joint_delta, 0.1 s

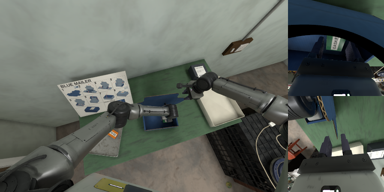R joints 80 38 -110 91 94 -58 -61, 519 -184 239, -9 21 -97, 94 35 -1, 28. L joints 45 -7 -95 55 50 -68 93, 408 -113 37, 0 0 -100, 35 -94 0, 63. Torso joints 539. Base. Head 13 69. Camera 214 13 882, 35 8 -93, 23 -97 0

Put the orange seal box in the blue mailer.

R499500500500499501500500 L532543508629508432555500 B500500500
